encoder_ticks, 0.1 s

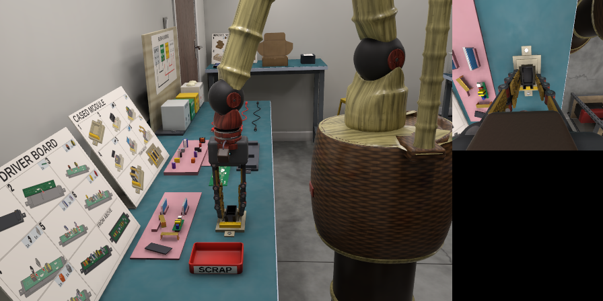R joints -27 13 39 106 0 22 121, 432 203 864, 0 0 -100, -100 6 0, 37. Torso joints 261. Camera 394 1150 1339, 4 -94 -33, -100 -3 -4
1743,2201,2494,3251,2044,2293,3419,37,261

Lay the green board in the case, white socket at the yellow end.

1744,2194,2491,3254,2045,2299,3417,37,261
